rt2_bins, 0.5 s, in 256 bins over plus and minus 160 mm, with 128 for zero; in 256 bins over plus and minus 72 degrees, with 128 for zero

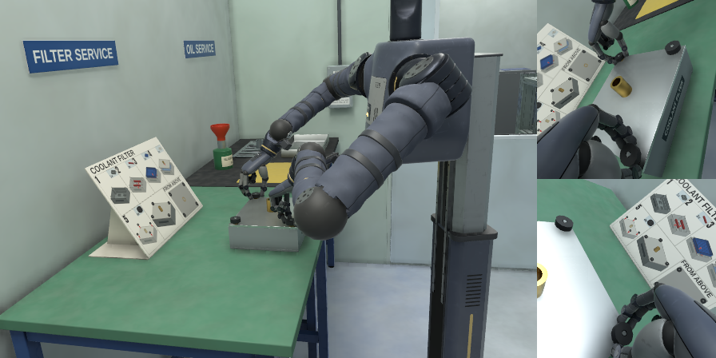R 425 -312 941, 0 0 -100, 97 24 0, 24, tips 15 26 125, 24 65 126, 7 65 126, -10 40 66, -21 39 60. L 333 -60 943, 0 0 -100, -56 83 0, 25, tips 15 -26 124, 25 -65 126, 7 -67 125, -10 -40 66, -21 -39 60. Base. Camera 426 1074 1396, -3 -96 -28, -100 5 -6

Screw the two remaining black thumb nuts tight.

0 128 128 128 128 128 89 240 130 145 121 127 119 125 128 119 124 128 128 124 129 128 124 128 128 127 128 128 88 238 129 113 123 126 134 126 128 136 126 128 128 123 129 127 125 128 128 128
